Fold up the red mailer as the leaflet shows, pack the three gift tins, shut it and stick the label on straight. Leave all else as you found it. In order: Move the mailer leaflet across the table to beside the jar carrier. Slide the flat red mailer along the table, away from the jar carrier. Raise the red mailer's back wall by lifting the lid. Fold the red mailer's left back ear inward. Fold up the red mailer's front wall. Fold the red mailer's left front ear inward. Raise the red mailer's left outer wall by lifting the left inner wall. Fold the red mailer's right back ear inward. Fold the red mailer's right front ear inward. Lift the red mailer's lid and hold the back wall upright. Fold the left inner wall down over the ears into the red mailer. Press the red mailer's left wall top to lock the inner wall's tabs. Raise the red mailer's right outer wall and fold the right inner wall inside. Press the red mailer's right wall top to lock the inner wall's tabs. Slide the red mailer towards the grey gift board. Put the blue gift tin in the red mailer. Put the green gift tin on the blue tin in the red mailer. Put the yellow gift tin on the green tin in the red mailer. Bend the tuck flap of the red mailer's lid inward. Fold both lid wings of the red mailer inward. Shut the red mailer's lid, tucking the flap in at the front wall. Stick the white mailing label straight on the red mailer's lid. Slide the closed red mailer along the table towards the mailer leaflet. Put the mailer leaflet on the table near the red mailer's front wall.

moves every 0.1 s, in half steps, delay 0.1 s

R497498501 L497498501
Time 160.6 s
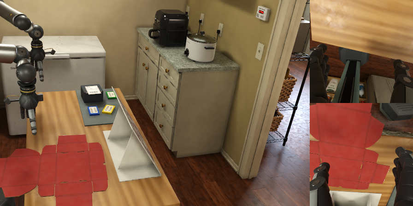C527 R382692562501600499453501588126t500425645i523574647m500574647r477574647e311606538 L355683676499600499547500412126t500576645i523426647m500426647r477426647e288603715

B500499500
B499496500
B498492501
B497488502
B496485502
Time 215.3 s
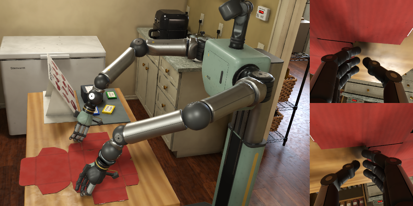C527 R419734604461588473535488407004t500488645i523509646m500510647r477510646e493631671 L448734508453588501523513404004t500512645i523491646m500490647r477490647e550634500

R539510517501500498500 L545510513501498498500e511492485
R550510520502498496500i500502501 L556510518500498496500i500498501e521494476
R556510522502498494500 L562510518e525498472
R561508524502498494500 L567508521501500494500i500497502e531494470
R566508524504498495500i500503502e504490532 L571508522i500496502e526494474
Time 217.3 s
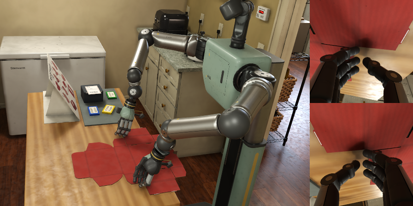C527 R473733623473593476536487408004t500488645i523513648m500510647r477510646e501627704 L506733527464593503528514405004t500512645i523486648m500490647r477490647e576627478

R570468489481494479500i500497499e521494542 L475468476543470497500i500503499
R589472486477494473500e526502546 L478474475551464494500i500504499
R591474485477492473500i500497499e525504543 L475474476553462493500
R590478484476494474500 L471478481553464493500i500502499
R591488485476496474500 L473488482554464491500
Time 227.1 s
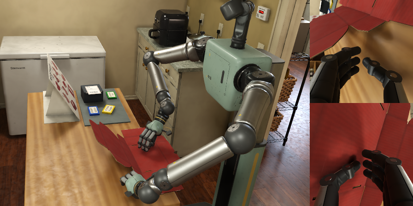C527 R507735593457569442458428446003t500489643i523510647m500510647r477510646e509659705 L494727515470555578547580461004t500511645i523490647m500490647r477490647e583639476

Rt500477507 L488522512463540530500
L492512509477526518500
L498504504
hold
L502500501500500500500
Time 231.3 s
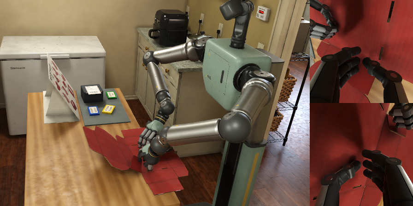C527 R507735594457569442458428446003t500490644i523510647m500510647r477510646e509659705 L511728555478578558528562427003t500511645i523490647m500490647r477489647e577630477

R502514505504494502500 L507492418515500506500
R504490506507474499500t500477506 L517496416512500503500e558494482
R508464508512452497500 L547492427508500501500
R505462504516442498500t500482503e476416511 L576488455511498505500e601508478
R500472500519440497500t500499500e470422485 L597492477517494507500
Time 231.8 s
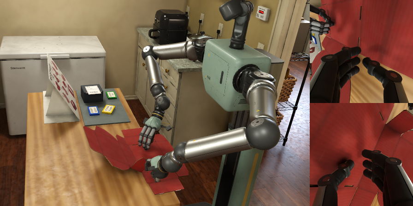C527 R508730594471573438471431433020t500473650i523510647m500510647r477510646e507651708 L519725535474570567525571435003t500511645i523490647m500490647r477490647e598629470

R493482497520440498500t500514497e468432469 L606496487520492509500
R485490494522442499500t500518496 L601496494521492511500
R482496492522442499500t500514496 L600500500524492510500
R482502490522444499500t500508497 L596508505528492512500
R486520492518454499500t500504498 L582530512534492517500
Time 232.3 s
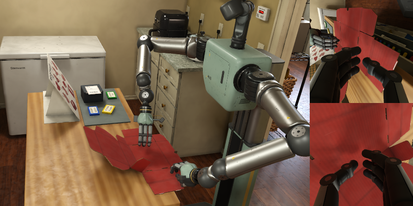C527 R505727592505584446513446417007t500485646i523510647m500510647r477510646e500635700 L547724533463552577522585453003t500511645i523490647m500490647r477490647e630632469

R492538494513464499500 L568550519541492522500
R494536498509478500500 L551558522539494521500
R497522501 L532554521531494518500
R500514504 L520548520530494517500
R502512505 L518546523530494517500
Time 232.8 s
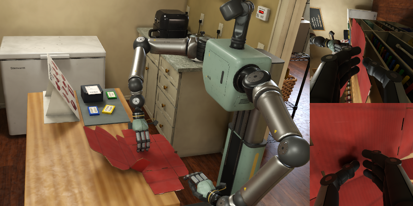C527 R503734590517588456531453417005t500488645i523510647m500510647r477510646e495634687 L561736537452518586508598484003t500511645i523490647m500490647r477490647e626643470

R503510503e499502493 L515544526528494516500
R504514502 L512544527526494516500
R504516500t500497502 L510542528526494516500
R504516500t500495504 L508542536524494515500
Rt500492505 L496540559521494511500
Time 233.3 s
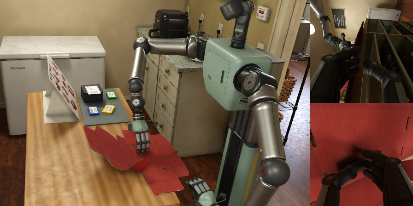C527 R503736591516588456531453417000t500495641i523510647m500510647r477510646e495634687 L565748544448488585493599510003t500511645i523490647m500490647r477490647e623675484

Rt500489506 L478530580516496509500
Rt500487506 L462514588508498506500
Rt500486506 L455504589
Rt500484507 L455500587
Rt500482507 L457500588
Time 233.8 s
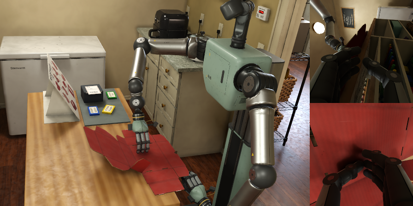C527 R503736591516588456531453417000t500496642i523510647m500511647r477510646e495634687 L557753566448477582487597519003t500511645i523490647m500490647r477490647e621693501

Rt500481508 L457500588
Rt500480507 L462492577497500497500e446502505
Rt500479508 L486470546487498490500
Rt500478507 L509448515478496486500
Rt500477508 L517434501469494480500
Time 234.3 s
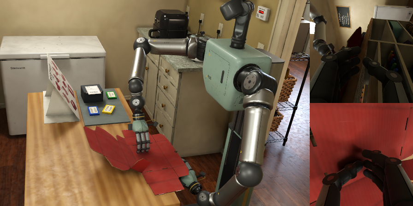C527 R503736591516588456531453417000t500494643i523510647m500511647r477510646e495634687 L549749585446484582492599513003t500511645i523490647m500490647r477492646e607692500

R504516500t500475508 L513428501465496476500r500497501e508386406
Rt500473508 L498426499461498474500r500495501e528390421
Rt500472508 L482430496461498474500r500494501e527400438
Rt500472508 L466438492461498474500r500493501
Rt500473507 L457448488462500472500
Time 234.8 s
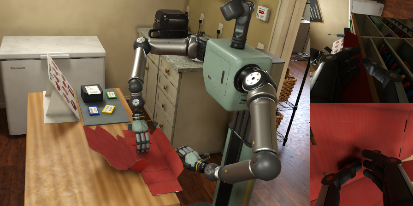C527 R503735590516588456531453418001t500492643i523510647m500510647r477510646e495634686 L548733584442524578514597481003t500511645i523490647m500490647r477493646e610665477

L449458487464506473500r500493502
L442468483465512476500
L433482479464516478500r500494502
L433494478467516481500
L453500484479510489500r500495502
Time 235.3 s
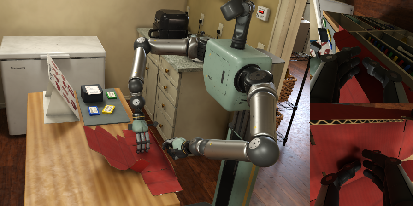C527 R503735590516588455531453418002t500491643i523510647m500510647r477510646e495634686 L535726579458560569530580448003t500511645i523490647m500490647r477489646e602647472

Rt500474507
Lr500499501
Rt500473507
Lr500501500
hold
L503500503504498500500r500502500e501496498
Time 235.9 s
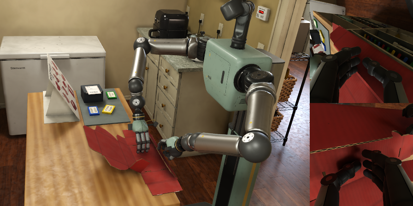C527 R503735590516588455531453418002t500491643i523510647m500510647r477510646e495634686 L532726578463565566531576442003t500511645i523490647m500490647r477486648e595644473

L533498514517490507500r500503499
L561498524528484516500
L571512527536484522500r500503499
R503518508503500499500 L567530522539486526500r500503499
L557548518540492528500r500503499
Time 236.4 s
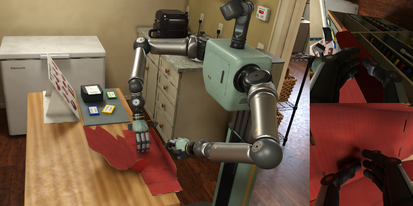C527 R503735590516588455531453418002t500491643i523510647m500510647r477510646e495634686 L542726582451548573527588460003t500511645i523490647m500490647r477488647e607651472

L553554508533502525500r500501500
L545534467504512506500
L540514428475518487500
L536506411461522479500
L536504407458524477500
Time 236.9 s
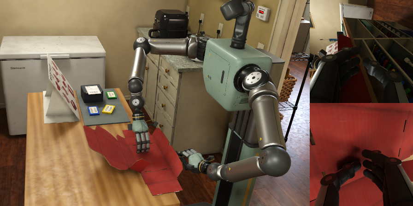C527 R503735589517588455531452418002t500490643i523510647m500510647r477510646e495634686 L555736576450534580516594470003t500511645i523490647m500490647r477490647e616655473

L536504407456524476500
Rt500474507 L533504418461522479500
L519502452475514487500
L505500483
hold
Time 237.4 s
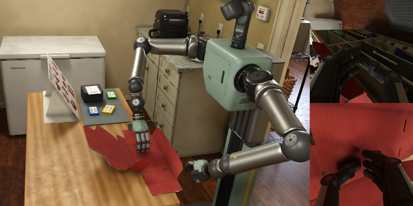C527 R503735589517588455531453418002t500490643i523510647m500510647r477510646e495634686 L564738554473566570523575438003t500511645i523490647m500490647r477490647e628638469

L499498502
hold
hold
L499498506
Rt500475507
hold
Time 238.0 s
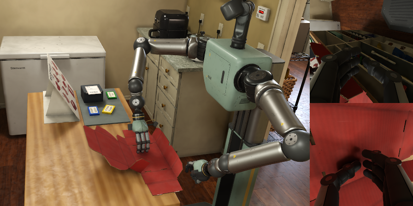C527 R503735589517588456531453418002t500490643i523510647m500510647r477510646e495634686 L564738554474567570523574437003t500511645i523490647m500490647r477490647e627637469

hold
L479484489500502500500
L457472475498504499500
L445472472497502497500
L440478478497500497500
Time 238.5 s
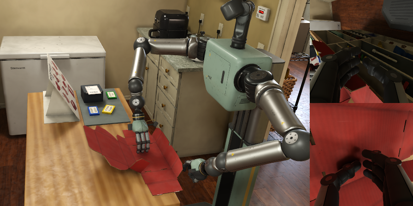C527 R503735589517588456531453418002t500490643i523510647m500510647r477510646e495634686 L560735552475567570522574437003t500511645i523490647m500490647r477490647e626636469

L437480490494500498500
L434482502494500499500
L433484513494500499500r500499500
L436486518494500498500
L436486527494500498500
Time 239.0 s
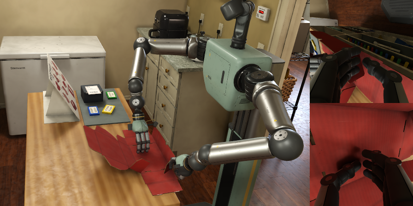C527 R503735589517588456531453418002t500490643i523510647m500510647r477510646e495634686 L543730549476571567524571434003t500511645i523490647m500490647r477491647e615637468

L441490535493500497500r500498500
L451496547490500498500e420500513
L465502555488500497500e423502517
L492508560485500495500r500501500
L515512557485500495500i500498501r500501500
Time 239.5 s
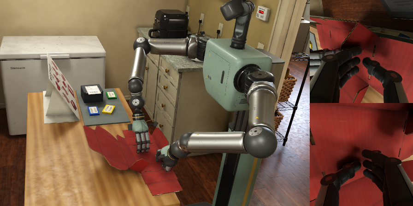C527 R503735589517588456531453418002t500490643i523510647m500510647r477510646e495634686 L529728559478576561525565428003t500511645i523491646m500490647r477489646e595638471

L517510536490500498500
L508504512496498498500i500497501
Rt500476507
hold
hold
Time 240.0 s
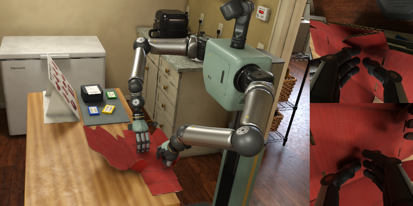C527 R503735590517588455531452418002t500490643i523510647m500510647r477510646e495634686 L531730567480581555528559424003t500511645i523490647m500490647r477490646e588640474

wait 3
L502500501
hold
Li500501500
Li500501500
hold
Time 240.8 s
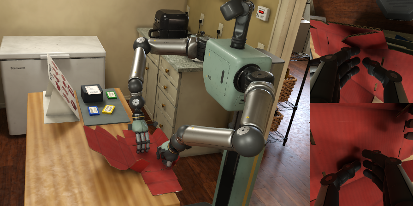C527 R503735590517588455531452418002t500491643i523510647m500510647r477510646e495634686 L531730566480581555528559424003t500511645i523489647m500490647r477490646e589640474

L494494484504500502500
L483486449511500505500
L496484429517500505500i500501499
L536492433517500505500
L557498433512500507500
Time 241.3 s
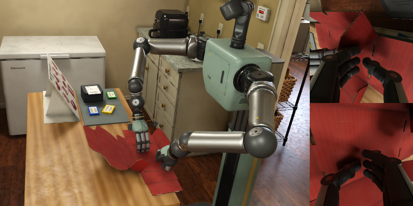C527 R503735590517588455531452418002t500491643i523510647m500510647r477510646e495634686 L530728555478575562526566430003t500511645i523490647m500490647r477490646e598638471

L549494423507500509500
L555496433506496520500
L579500463508490541500
L598508486512486553500
L596514494511484559500
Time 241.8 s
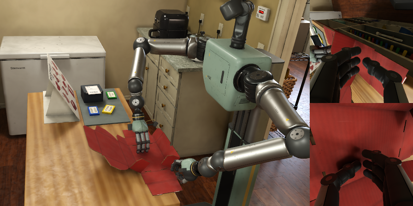C527 R503735590517588456531453418002t500491643i523510647m500510647r477510646e495634686 L548727540459562567512576437003t500511645i523490646m500490647r477490646e630634469

L578530490507484560500
L544558480501488553500
L518580473498492549500
L504588471496494549500
L494588473495494546500
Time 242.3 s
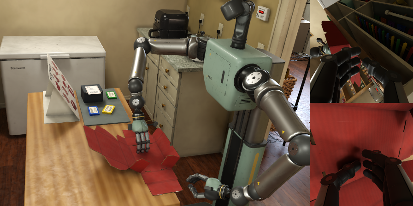C527 R503735590517588456531452418002t500491643i523510647m500510647r477510646e495634686 L563741534428530563478576439003t500511645i523490646m500490647r477490646e634642471

L462562481496496533500
L428530484500496520500
L434480491508502501500
L471432502516508483500
L487410514522512468500
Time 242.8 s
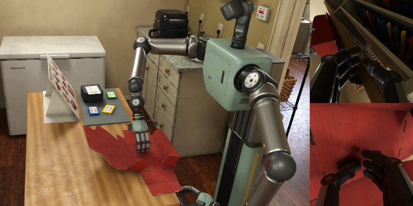C527 R503735590517588456531453418002t500491643i523510647m500510647r477510646e495634686 L552748530424515564465573441003t500511645i523490646m500490647r477490646e622664477

L481410524525516458500
L469412537523518453500
L460414546518518449500r500499500
L450424555505516448500r500498501
L442432558493514447500
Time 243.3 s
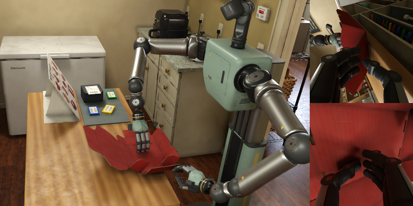C527 R503735590517588456531453418002t500491643i523510647m500510647r477510646e495634686 L545725538443529577492591460003t500511645i523490646m500491647r477491646e630640470

L434446561486516448500r500499500
L431460564480516450500i500499501m500499500
L430478572471514461500
L438494578465514476500
L460500557472510488500i500498501
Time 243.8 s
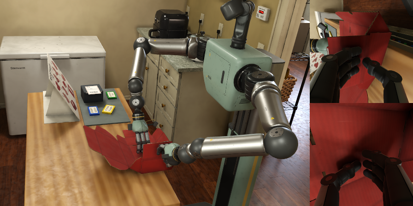C527 R503735590517588456531453418002t500491643i523510647m500510647r477510646e495634686 L528716555471562573523579442003t500511645i523491646m500491647r477490646e612635468

Li500497501
L499500506
Li500497501
hold
Lm500498500
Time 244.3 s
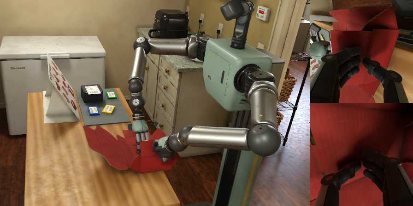C527 R503735590516588456531453418002t500491643i523510647m500510647r477510646e495634686 L525716560476569568523572435003t500511645i523491646m500491646r477490646e599635470

L499498502
L504484482494500498500i500497502m500498501
L511464459488500497500m500499501e523468492
L515450450485500495500e526456491
L515444454479500493500m500501499e518460495
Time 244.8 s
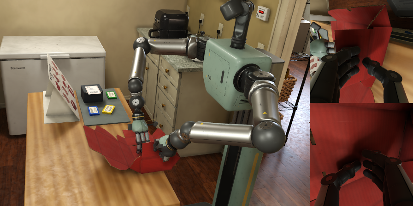C527 R503735590517588456531453418002t500491643i523510647m500510647r477510646e495634686 L526711554477573564524568431005t500511645i523489648m500489647r477490646e602632469

L513444466475500491500i500499500e502464496
L510450476474500489500i500500499e484464502
R504510506 L507468488482500492500i500501499
R504500502 Li500501499
R504490502
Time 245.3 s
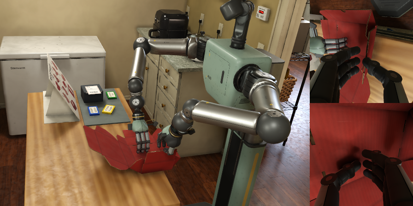C527 R503735589517588456531453418003t500489644i523510647m500510647r477510646e495634686 L529700546482585550529553420004t500511645i523489647m500490646r477490646e603622469

R503484503 L501498503
R502488505t500484504
Rt500491502
R502500505t500497501
Rt500501500
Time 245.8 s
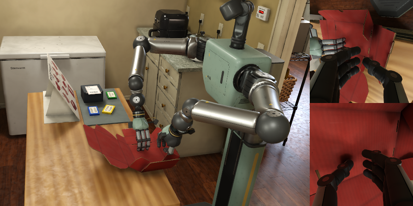C527 R503732589517588456531453417018t500474649i523510647m500510647r477510646e495632686 L529700546482585550529553420004t500511645i523489647m500490646r477490646e603622469

Rt500503499
R501494503t500506498e499490497 L502492501e496492500
R502478501t500508498e499474497 L502476501e496476500
R500460500t500510497e499460497 L502460501e496460500
R501452503t500509497e499454497 L503452503e496454500
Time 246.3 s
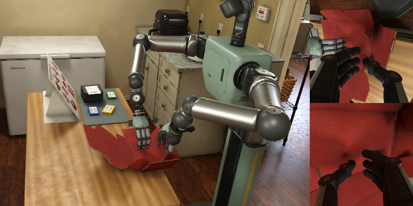C527 R503728589517588456531453417012t500480648i523510647m500510647r477510646e495629686 L529696546482585550529553420004t500511645i523489647m500490646r477490646e603620469

R501448503e500452500 L503450503e496454500
R501456503e499458497 L501456503e493456501
R502470501e499470497 L502470501e496468500
hold
hold
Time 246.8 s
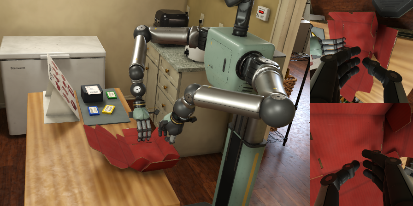C527 R503718589517588456531453417005t500488645i523510647m500510647r477510646e495618686 L529686546482585550529553420004t500511645i523489647m500490646r477490646e603608469

hold
hold
hold
R489502545494500499500 L492524529494500498500
R476504585488502497500 L480550557488500497500
R467506606487502494500e539502602 L473560571486502496500
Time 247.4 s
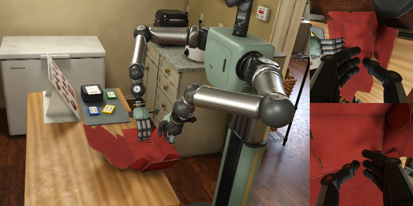C527 R503718592517588455531452418005t500488645i523510647m500510647r477510646e496618690 L528688547483586549529552420004t500511645i523490647m500490646r477490646e600608469

R467506606487500494500e542498590 L473560571488500497500
R470506600486500496500e545498583 L477562564490500498500
R473508597486502496500e544502574 L480564557490500498500
R466508592486502496500e540500559 L483568549492500499500
R453510582486502496500 L483574545494500498500
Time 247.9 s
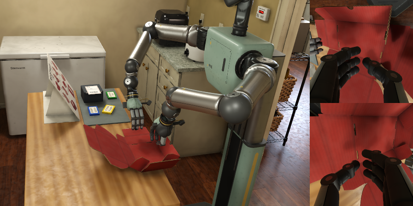C527 R494720620520581444527441424005t500488645i523510647m500510647r477510646e508618716 L521705565486591539530541414004t500511645i523490647m500490646r477490646e573615480

R432516542487500494500 L482576542496500498500
R414522502487500494500 L484578537496500500500e454548545
R406522476489500495500 L487584525e465546539
R407522468491500496500 L492580514
R410520465490500498500 L499556506
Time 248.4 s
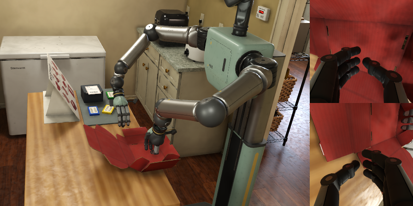C527 R474725629523572434524430432005t500488645i523510647m500510647r477510646e507623713 L516727576488593535531537412004t500511645i523490647m500490646r477490646e559627492

R418518469490502498500 L504532500
R451512483494502499500 L504520500
R483502495 L506522501
L505520504t500506503
Lt500509505
